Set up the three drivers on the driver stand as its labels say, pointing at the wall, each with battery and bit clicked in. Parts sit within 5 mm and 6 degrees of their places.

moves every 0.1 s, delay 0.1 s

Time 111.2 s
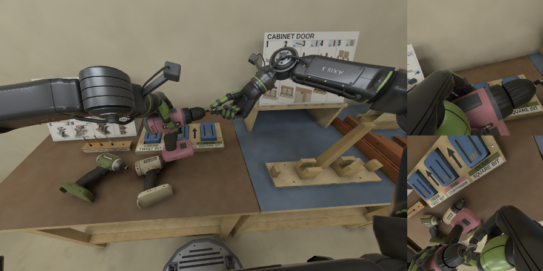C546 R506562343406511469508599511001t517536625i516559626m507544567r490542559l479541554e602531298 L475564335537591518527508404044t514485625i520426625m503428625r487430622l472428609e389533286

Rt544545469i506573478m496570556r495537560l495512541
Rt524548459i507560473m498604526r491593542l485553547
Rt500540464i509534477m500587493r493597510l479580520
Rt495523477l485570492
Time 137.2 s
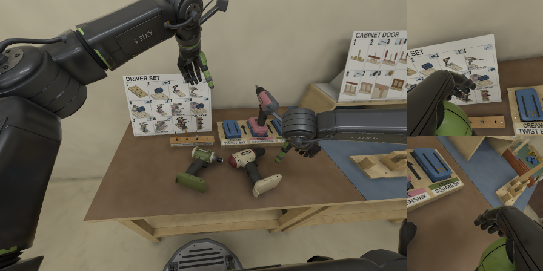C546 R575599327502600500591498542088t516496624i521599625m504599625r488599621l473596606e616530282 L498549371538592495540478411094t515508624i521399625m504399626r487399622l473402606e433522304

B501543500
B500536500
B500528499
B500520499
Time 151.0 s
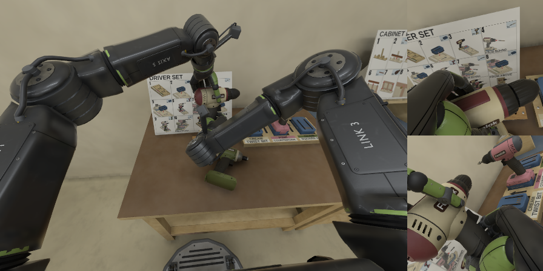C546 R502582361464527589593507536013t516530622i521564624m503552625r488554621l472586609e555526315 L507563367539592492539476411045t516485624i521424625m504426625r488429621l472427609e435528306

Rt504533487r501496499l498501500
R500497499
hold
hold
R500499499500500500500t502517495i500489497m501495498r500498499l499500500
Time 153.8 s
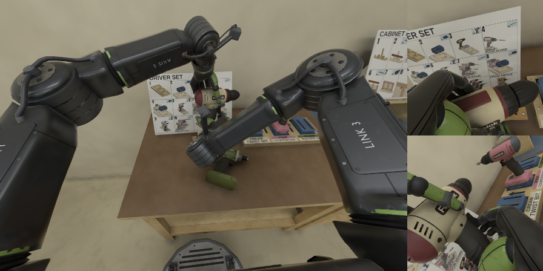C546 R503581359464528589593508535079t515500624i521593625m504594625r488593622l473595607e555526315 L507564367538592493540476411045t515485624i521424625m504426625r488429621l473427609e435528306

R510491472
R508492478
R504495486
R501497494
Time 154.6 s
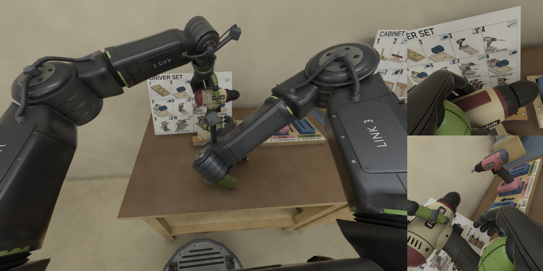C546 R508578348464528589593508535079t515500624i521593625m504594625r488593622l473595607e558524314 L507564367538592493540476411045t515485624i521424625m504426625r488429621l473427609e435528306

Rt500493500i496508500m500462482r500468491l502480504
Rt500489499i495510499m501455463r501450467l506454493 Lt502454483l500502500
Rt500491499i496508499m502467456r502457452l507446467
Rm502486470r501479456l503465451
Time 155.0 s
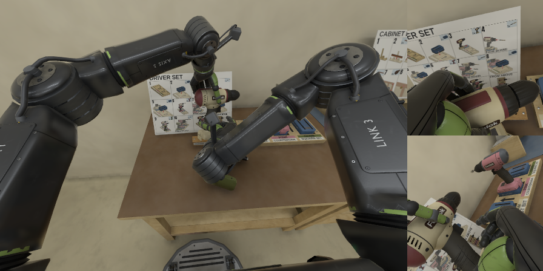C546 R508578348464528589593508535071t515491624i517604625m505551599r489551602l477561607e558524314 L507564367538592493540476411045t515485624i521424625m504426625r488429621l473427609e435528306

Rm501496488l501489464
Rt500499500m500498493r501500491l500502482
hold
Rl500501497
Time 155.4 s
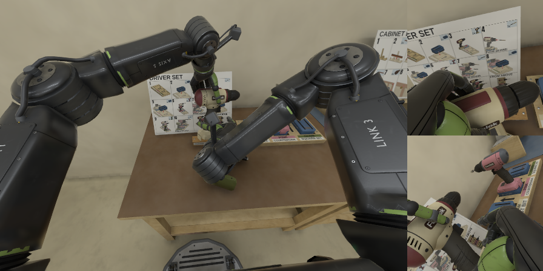C546 R508578348464528589593508535071t515488623i515604624m506544576r490540567l479539562e558524314 L507564367538592493540476411045t514485624i521425625m504426625r488429621l473427609e435528306

Rt500504501i499496501r500500499l500500498 L498495498
R501498496499499498500t500513501i499488501e500494498 L492494498
R502498493497498496500t500512501i500488501e500488496 L483491497
R504498491494495493500t500513500i500491499e504480492 L469488494
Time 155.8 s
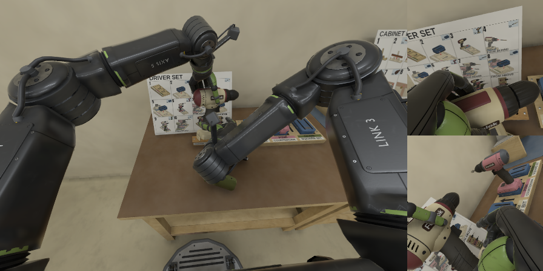C546 R508578348464529588593506536058t515496624i515595626m506543574r490540566l478539560e558523314 L505563367538592493540476412045t514485624i521424625m504426625r488429621l473427609e434528306

R505498491491493491500t500512500i500491499e511478490 L458487491501500500500
R505501497489492489500t500513500i500489500e516482490 L450485486504501500500
R504504504488491488500t500513500i500487500e520488491 L449487481506502499500t504453483
R503506510488491488500t500511500i500488500e522495493 L450492477507501499500
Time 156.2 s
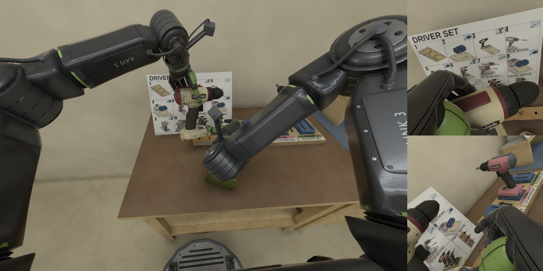C546 R511579346460547579589499545037t515511624i515583625m506543574r490540566l478539560e562515310 L488559363538592497539481410045t514485624i521425625m504426625r488429621l473427609e418527302

R502507514488491488500t500509500i500488500 L452496474507501500500
R502507516489491488500t500508500i500488500 L452496473508502500500
R502507516489491488500t500509500i500493500 L452495473508502500500
R501508516488491488500t500509500i500494500 L452495473508502500500
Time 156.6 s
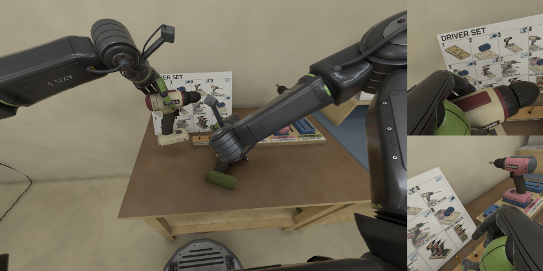C546 R512584352461567564581492558019t515522624i515568626m506543574r490540566l478539560e569512307 L466559353539592508538492408045t514485624i521425625m504426625r488429621l473427609e395530290

R502509516488491488500t501508498i501490498r500500499 L453495473509502499500
R502508516489491488500t500502500i500497500r499500500e506503500 L454496474508501499500
R501508516489491488500t501509497i502490497m500500499r500500499e506509504 L458496476508501500500
R500509515488491489500t499499501i499503501m500500501r500500501e504513506 L468495482506501500500
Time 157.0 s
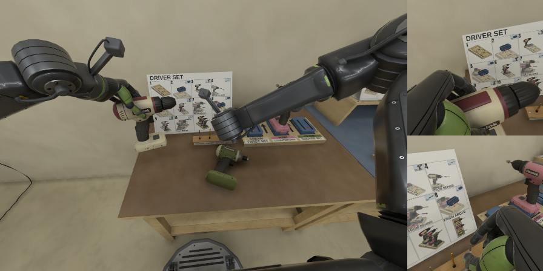C546 R512588359468583546571490569007t515530624i516561625m506543574r490540566l478539559e573511307 L446559343540590520536505407045t514485624i521425625m504426625r488429621l473427609e376536271

R498509515488491488500e496510506 L480496488504501500500
R495510514489491488500e486505506 L491496493
R491510513489491488500 Lt506453483r500505499
R489510512488491488500i500501500
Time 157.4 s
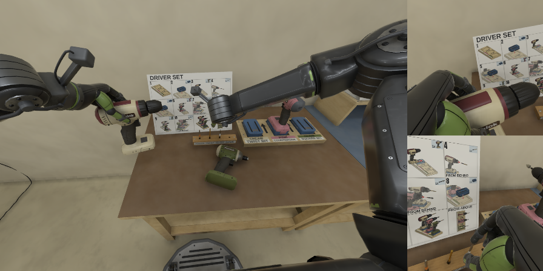C546 R511594365479594526560491580008t515530624i515563626m506543575r490540566l478539559e571515309 L438559339540588524535510407045t514485624i521425625m504426625r488429621l473427609e369540258

R489510512488491488500
R490509511489491489500
R491509510490491490500e480515509
R493507507493493492500e486517509
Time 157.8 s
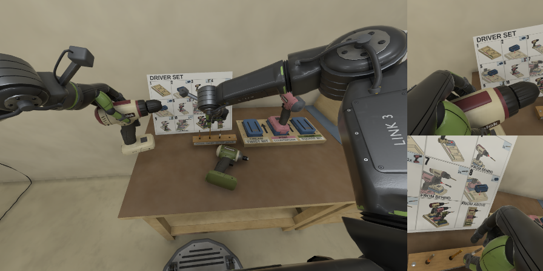C546 R506599370494600507548497588009t515530624i515563625m506543575r490540566l478539559e561518312 L438559339540588524535509407045t515485625i521425625m504426625r487429621l473428609e369540258

R496505504495496495500e491515507
R499501502498498497500e495508503
hold
hold
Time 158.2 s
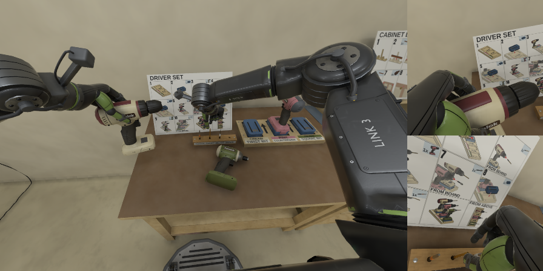C546 R504601372501600500542500591009t515530624i515563625m506543575r490540566l478539559e557523315 L438559339540589524535509407045t515485625i521425625m504426625r487429621l473428609e369540258

hold
R502499499
hold
R503499499 L502495499
R503499499 L503495499
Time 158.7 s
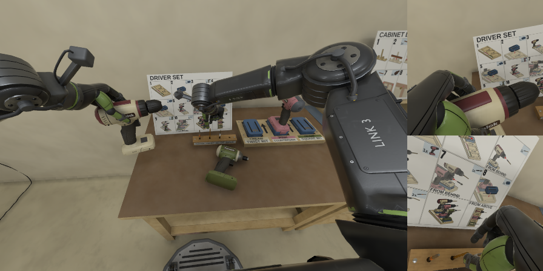C546 R504601372501600500543500591009t515530624i515563625m506543575r490540566l478539559e557523315 L438559339540589524535509407045t515485625i521425625m504426625r487429621l473428609e369540258

R503499499
R502499499
hold
hold
R502503498
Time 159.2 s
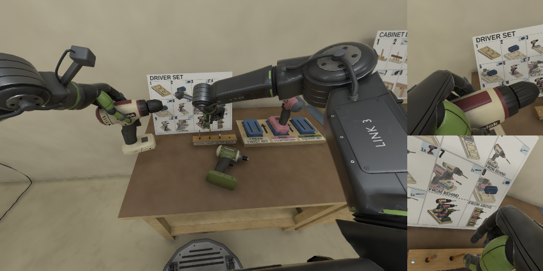C546 R505601372501600500543500590009t515530624i515563625m506543575r490540566l478539559e558523315 L439559339540589524535509407045t515485625i521425625m504426625r487429621l473428609e370540259

R502507496e502510503
R503511495e504516505
R503514496499500500500e502516505
R502515497
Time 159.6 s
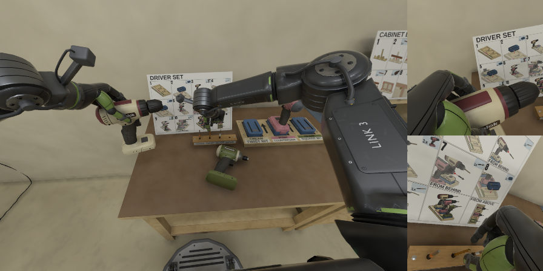C546 R505605371501600500542500591009t515530624i515563625m506543575r490540566l478539559e559527316 L439559339540589524535509407045t515485625i521425625m504426625r487429621l473428609e370540259

R502516498
R501516499
R501515499
R501511499
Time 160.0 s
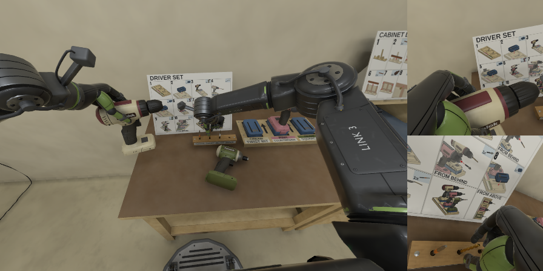C546 R506613371501600499542500591009t515530624i515563625m506543575r490540566l478539559e559532317 L439559339540589524535509407045t515485625i521425625m504426625r487429621l473428609e370540259

R501508498e500511502
R501504498e500509502
hold
R502498499 Lm501513497l499502500
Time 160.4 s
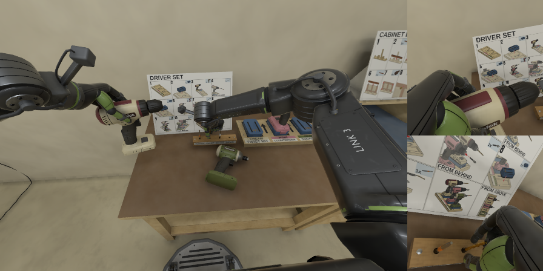C546 R505616370501600499542501591009t515530624i515563625m506543575r490540566l478539559e559535318 L439559339540589524535509407045t515485625i521425625m504426625r487429621l473428609e370540259

hold
hold
hold
R501498499 Ll500503500
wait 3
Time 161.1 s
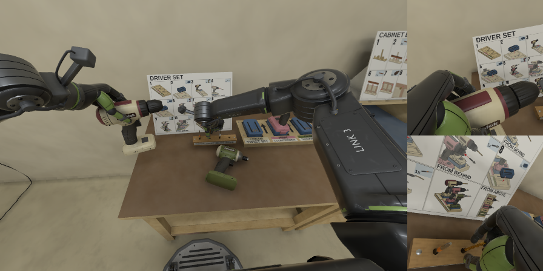C546 R506616371501600499542500591009t515530624i515563625m506543575r490540566l478539559e559535318 L439559339540589524535509407045t515485625i521425625m504426626r487429621l472428609e369540259

Rt500506500i500495500
hold
Ri500495500
Rt501505500i501495500
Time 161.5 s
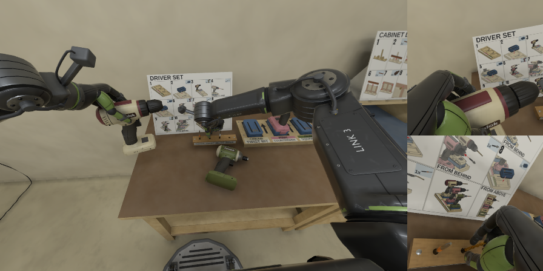C546 R506616371501600499542500591001t515535625i516559626m506543575r490540566l478539559e559535318 L439559339540589524535509407045t515485625i521425625m504426626r487429621l472428609e369540259

Rt500505500i500495500 Ll501503499
Rt500505500i501495500
Rt500505500i501494500
Rt501504498i501496498m500500499r500500499
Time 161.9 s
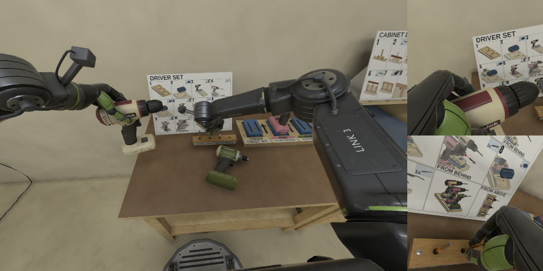C546 R506616371501600499542500591000t515538625i516555626m506543575r490540566l478539559e559535318 L439559339540589524535509407045t515485625i521425625m504426626r487429621l473429609e369540259

Rt501506497i501493497m500500497r500500497l501501498
R501499498i501494497
Rt500509498i501492498m500500497r500500497l501500497
Rm500500497r500500497l500500498
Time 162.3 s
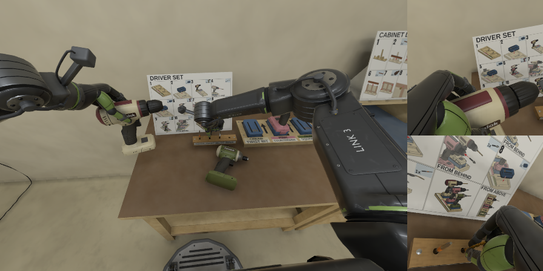C546 R506616370501600499542501591000t515539624i516554625m506543572r490540564l479540558e559535318 L439559339540589524535509407045t515485625i521425625m504426626r487429621l473429609e369540259

Rt501508498m500500497r500500497l500500498
hold
R501499499m500500497r500501498l500501498
R501497499
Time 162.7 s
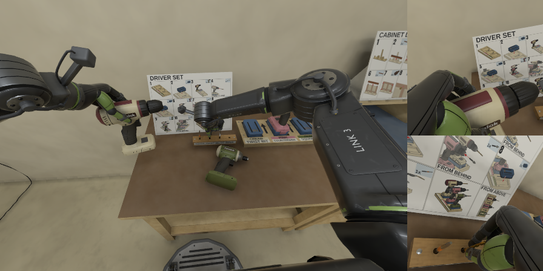C546 R506616370501600499542500591000t515539625i516554626m506543569r490540561l479540555e559535318 L439559339540589524535509407045t515485625i521425625m504426626r487429621l473429609e369540259

R501494499
R501488499
R501482498
R503476499500501501500 Lt503453483m500513496r500504500
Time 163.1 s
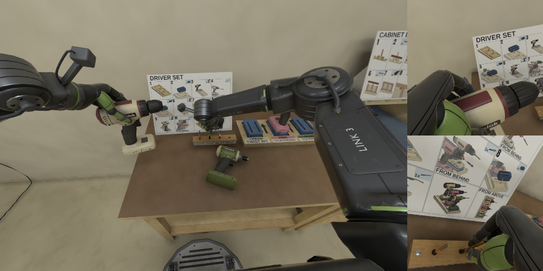C546 R505613370501600499542500591000t515539625i516554626m506543567r490541560l478541554e559534317 L439559339540589524535509407045t515485625i521425625m504426626r487429621l473429609e369540259

R506471500499501502500
R509470500497502504500
R512472500494504508500 Lr501506499
R515476501491506511500
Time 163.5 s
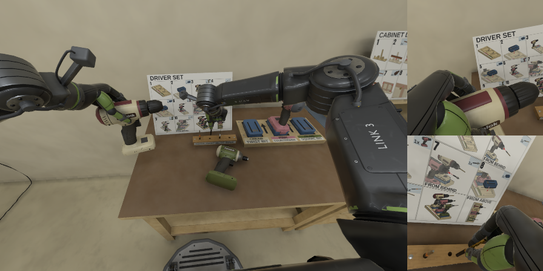C546 R508600371494600495546508589000t515539625i516554626m506543567r490541560l478541554e566528315 L439559339540588524535509407045t515485625i521425625m503426626r487430622l472428609e370540259

R515479501490506513500
R514481500490507513500 L503496499
R513481497489507513500 L507496498
R513482493489507514500 L516497496500501499500
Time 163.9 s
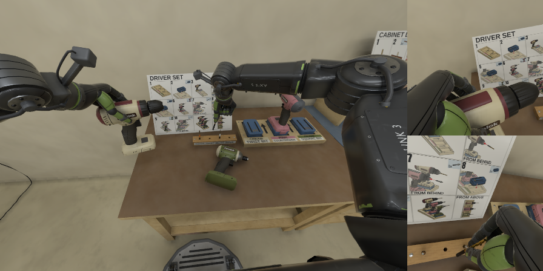C546 R512593371477596483550527582000t515539625i516554626m506543567r490541560l478541554e573527313 L439559339540588524535509407045t515486625i521425625m503427626r487430622l472428609e369540259

R512483491490507514500 L529499495501503498500
R511484489490507514500 L541500494501504498500
R511483489489507514500 L547501494501504498500
R512484489489507514500 L548502494501504498500e519493531
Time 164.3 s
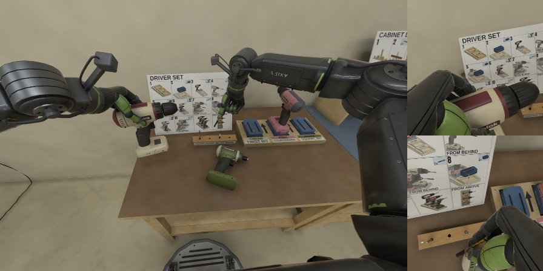C546 R516585367455585472551550570000t515539625i516554626m506543567r490541560l478541554e582529310 L453561338543587523531509405045t514486625i521425625m503427625r487430622l472428609e373539266

R511484488489507514500 L547502494501504497500e522494531
R510484488489506513500 L539500495501503498500e520496527
R510483488489506513500 L527499495501502498500e516498519
R509484487490507514500 L514497497501501499500e509498510
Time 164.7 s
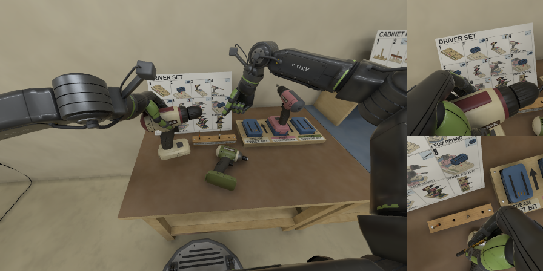C546 R519578362436569465545570556000t515539625i516554626m506543567r490541560l478541554e590531307 L471563336547586522526510404045t514486625i521425625m503427625r487430622l472428609e381537279

R509484487490507514500 L505496498e504498504
R509484487489507514500 Le501500501
R509484487489507514500
R508485487489506513500 L499496498
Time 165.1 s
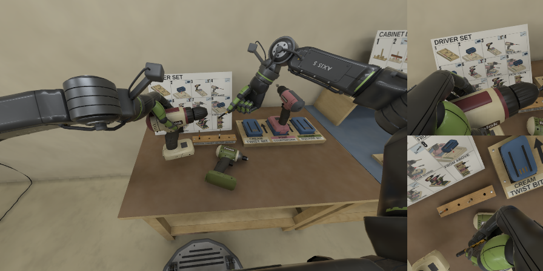C546 R522571357420548464534586538000t515539625i516554626m506543567r490541560l478541554e598534303 L474563336548585522526510404045t514486625i521425625m503427625r487430622l472428609e384537282

R509485487489506513500
R508485487490507514500
R506486487490507514500
R500489488490506512500
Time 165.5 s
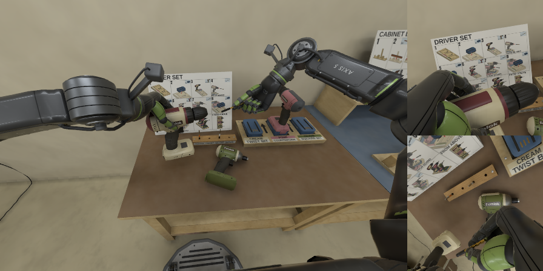C546 R525564352409525467518596521000t515539625i516554626m506543567r490541560l478541554e605538297 L474563336548585522526510404045t514486625i521425625m503427625r487430622l472428609e384537282

R490493488492505510500
R484496490495503508500e501502500
R483499492497501504500
R487500495
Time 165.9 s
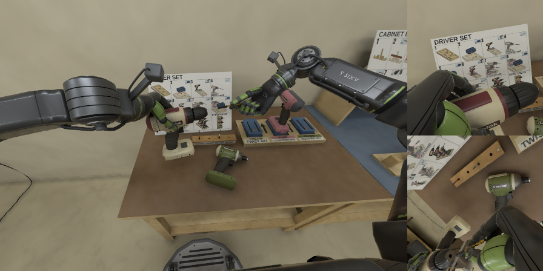C546 R521561348405508471506599510000t515539625i516554626m506543567r490541560l478541554e608541295 L474563336548585522526510404045t514486625i521425625m503427625r487430622l472428609e383537282

hold
R499499498500500500500
hold
R500498498
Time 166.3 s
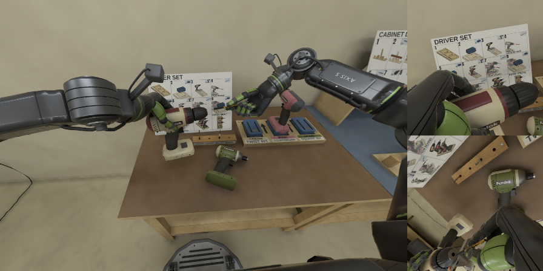C546 R519562347405508471506599509000t515539625i516554626m506543567r490541560l478541554e608540295 L474563336548585522526510404045t514486625i521425625m503427625r487430622l472428609e384537282

hold
hold
R498499498t502507498i501491497m500501499r500501499 L497496498
hold
hold
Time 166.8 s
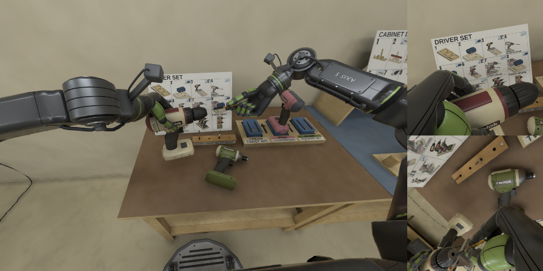C546 R518561347405508471506599509000t515539625i516554626m506544566r490541559l478541554e608540295 L473563336548585522526510404045t514486625i521425625m503427625r487430622l472428609e383537282

hold
hold
B500498500
B500492500
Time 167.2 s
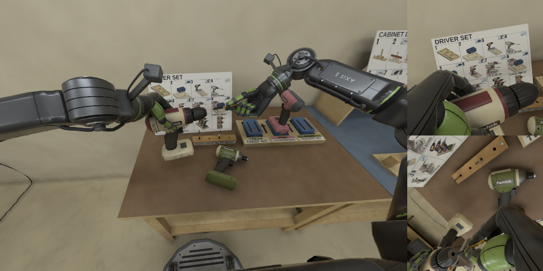C546 R518562347405508471506599509000t516539625i516554626m506544566r490542559l478541554e608540295 L473563336548585522526510404045t514486625i521425625m503427625r487430622l472428609e383537281

B500483499
B499474499
R505499499 Lt505453483r500506498l499503500 B499466498
B499458498
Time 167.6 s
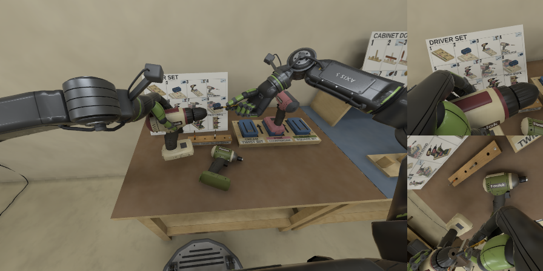C546 R519561347405508471506599509000t516539625i516554626m506544566r490542559l478541554e607540295 L474563336548585522526510404045t514486625i521425625m503427625r487430622l472428609e383537282

B499452498
B499447498
B499443498
B499439498
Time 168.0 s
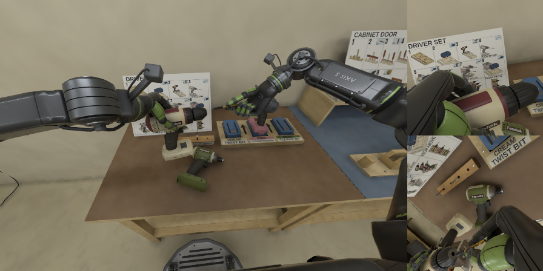C546 R518561347405508471506599509000t516539625i516554626m506544566r490542559l478541554e605540295 L473563336548585522526510404045t515486625i521425625m503427625r487431622l471429609e380537281

B499437497
B499437497
B498438497
B498440498
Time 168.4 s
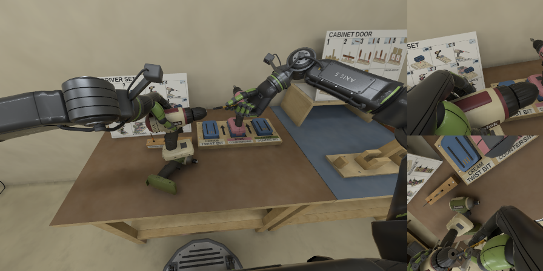C546 R518561347405508471506599509000t516539625i516554626m506544566r490542559l478541554e604540295 L473563336548585522526510404045t515486625i521425625m503427625r487431622l471429609e379537281

Ll501502500 B499443498
B499447498
B499453498
B499460498
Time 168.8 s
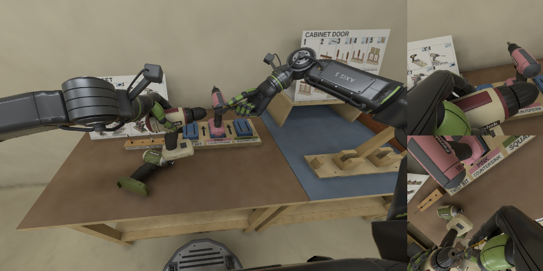C546 R518561347405508471505599509000t516539625i516554626m506544566r490542559l478541554e604540295 L473563336547585522526510404045t515486625i521425625m503427625r487431622l472429609e380537281

B500467498
B500475499
B500483500
hold
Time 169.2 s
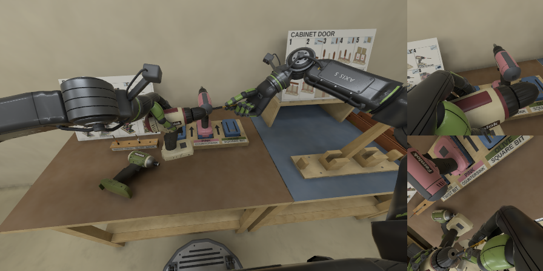C546 R517561347405508471505599509000t516539625i516554626m506544566r490542559l478541554e605540295 L473563336547585522526510404045t515486625i521425625m503427625r487431622l472429609e381537281

hold
hold
hold
hold
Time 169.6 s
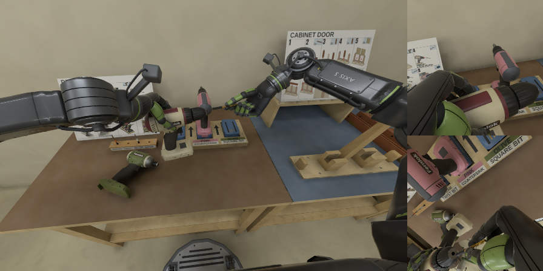C546 R518561347405508471506599509000t516539625i516554626m506544566r490542559l478541554e608540296 L473563336548585522526510404045t515486625i521425625m503427625r487431622l472429609e383537281

hold
hold
hold
hold
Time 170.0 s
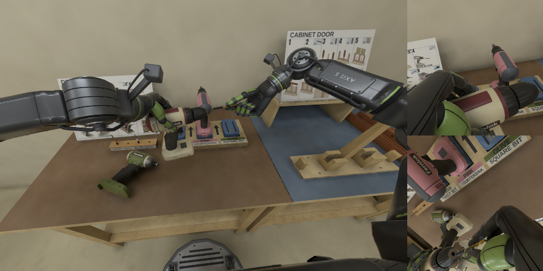C546 R518561347405508471506599509000t516539625i516554626m506544566r490542559l478541554e607540295 L473563336548585522526510404045t515486625i521425625m503427625r487431622l472429609e383537282

R497499498
R495500497501500499500
R492501495501501498500
R490501495501501497500
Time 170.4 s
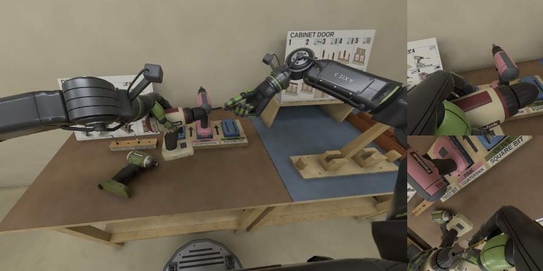C546 R517562347405509471507599510000t516539625i516554626m506544566r490542559l478541554e607540296 L473563336548585522526510404045t515486625i521425625m503427625r487431622l472429609e383537281

R491500495501501497500
R493500496
R496499498
hold
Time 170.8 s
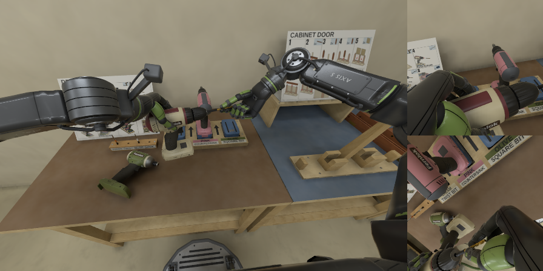C546 R513563346405512473510599511000t516539625i516554626m506544566r490542559l478541554e607539296 L473563336548585522526510404045t515486625i521425625m503427625r487431622l472429609e383537282

Rt500507498
hold
R500499498
hold
